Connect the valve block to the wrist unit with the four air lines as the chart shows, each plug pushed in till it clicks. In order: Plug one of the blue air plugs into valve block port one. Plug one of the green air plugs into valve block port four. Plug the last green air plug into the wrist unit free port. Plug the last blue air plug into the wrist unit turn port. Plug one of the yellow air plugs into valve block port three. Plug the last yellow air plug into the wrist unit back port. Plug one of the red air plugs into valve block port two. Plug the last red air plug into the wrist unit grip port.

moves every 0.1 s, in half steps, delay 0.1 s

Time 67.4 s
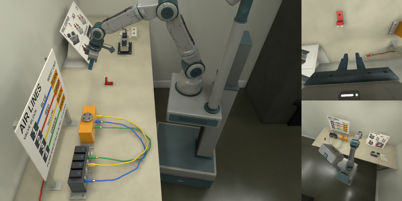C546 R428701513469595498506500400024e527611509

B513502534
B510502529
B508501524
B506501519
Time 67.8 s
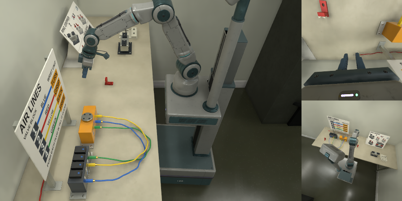C546 R423701496469595495517500401024e522611504

R500500502 B504501514
B502501509
hold
hold
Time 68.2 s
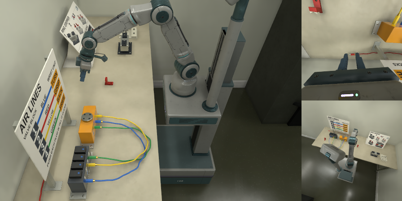C546 R422701490469595494521500402024e521611502

hold
R476510510498522498500 B500500500
R454520521498544496500
R442530525496556496500
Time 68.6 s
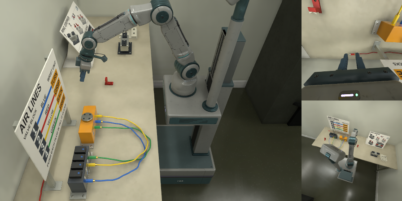C546 R421701491469595495515499401024e520611501

R444526527496560496500
R448524527496564496500
R448524525496564496500
R450524521494564498500
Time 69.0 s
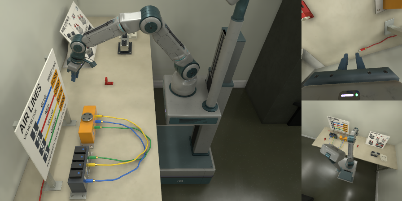C546 R408708497473596506466497406024e505623493

R452524519494564500500
R452526515494564500500
R452528509494564500500
R452532501494564500500
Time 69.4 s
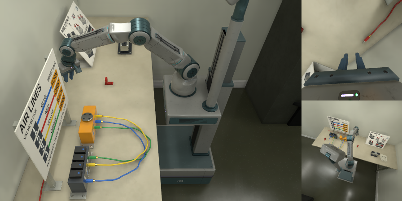C546 R399712501478597513432494427024e497632489

R456536491494564502500
R462538473494562502500
R471538454496560502500
R483538438496544502500
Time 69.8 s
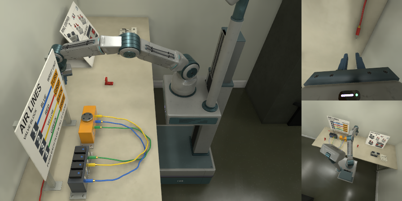C546 R389720497485597518405491471024e484652484

R493534432498524502500
R499522444
R501514462
R502506484
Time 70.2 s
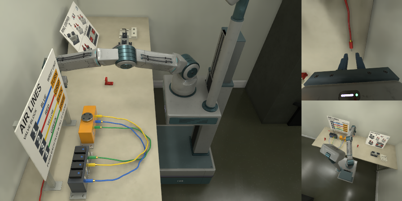C546 R387726485487597519401490487024e482659479

R500502496
hold
R500500500
hold
hold
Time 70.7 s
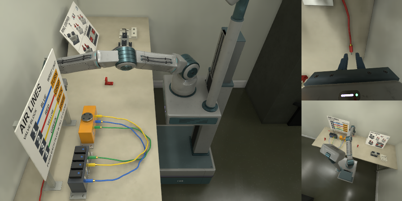C546 R388727483487597519401490487024e482659479

hold
R498522502500502500496
R496542504
R496552504500502500500
R498544502
